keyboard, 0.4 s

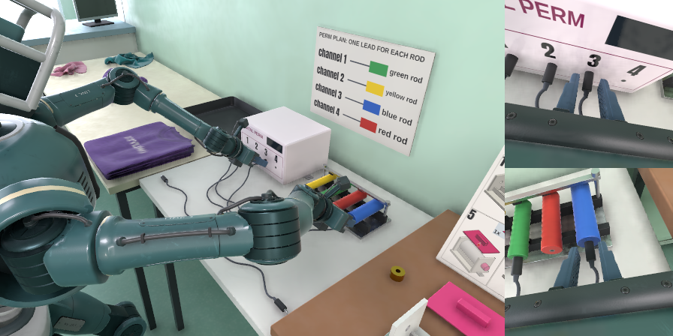R 240 622 744, 64 62 45, 58 0 -82, 28. L 23 623 1046, 63 62 46, 58 0 -81, 28. Base. Camera 1481, 0 53 85, 100 1 0

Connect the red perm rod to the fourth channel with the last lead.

R> a7 r12 s7 e2 L> a9 r12 s4 q2
